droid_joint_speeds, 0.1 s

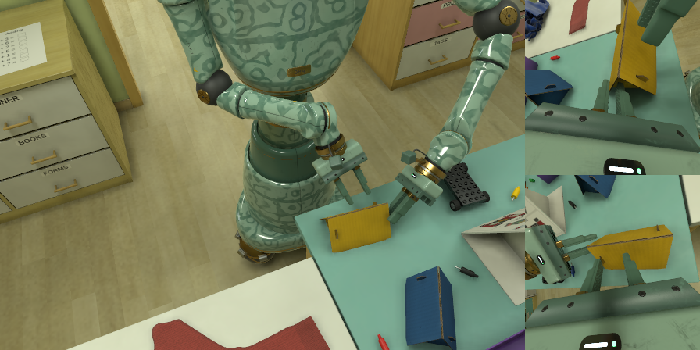R joints 13 -2 -45 94 156 74 19, 425 66 838, 52 35 -78, 19 -94 -29, 36. L joints 51 41 -93 76 -37 17 -140, 479 137 794, 35 -72 -60, -87 0 -50, 13. Torso joints 400. Base. Camera 940 -218 1676, -60 7 -80, 21 97 -7

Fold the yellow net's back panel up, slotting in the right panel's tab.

[0.02, 0.37, 0.16, 0.53, 0.24, 0.34, -0.26, 0.45, 0.10, 0.28, 0.01, 0.16, -0.05, 0.17, 0.00, 0.88, 0.000, 0.000, 0.000, 0.00]
